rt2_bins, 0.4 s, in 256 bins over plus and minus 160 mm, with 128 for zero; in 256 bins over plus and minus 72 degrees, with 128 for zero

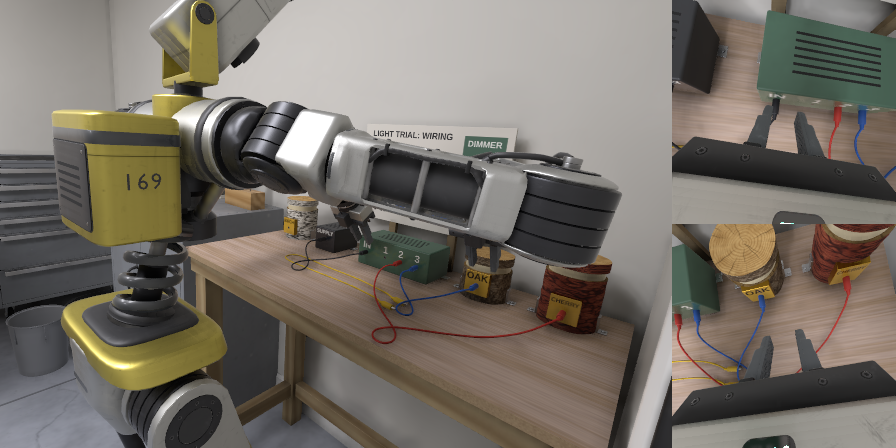R 470 -349 135, 51 1 -86, 1 -100 0, 32. L 553 7 91, 56 -6 -83, -11 -99 0, 32. Base. Camera -266 -571 352, 75 62 -22, 65 -76 7

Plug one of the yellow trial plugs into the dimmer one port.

0 128 128 128 128 128 128 181 101 82 131 128 127 82 182 128 128 128
